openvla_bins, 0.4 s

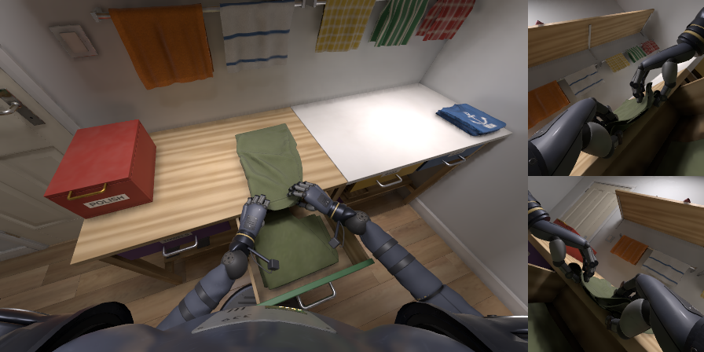R 109 83 656, -59 5 80, -53 -77 -34, 26, tips 15 26 124, 21 67 126, 4 69 126, -12 67 122, -28 69 110. L 3 115 639, 24 -13 96, -22 96 18, 6, tips 17 -43 120, 20 -63 124, 4 -65 124, -12 -65 122, -28 -66 109. Base. Head 0 52. Camera 728, 0 -62 -79

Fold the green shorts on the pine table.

130 129 126 128 128 128 46 128 132 128 128 124 128 128 124 128 128 124 128 128 125 128 127 129 125 128 128 128 0 129 122 126 128 132 127 128 131 128 128 131 128 128 130 128 128 128 128 128 128
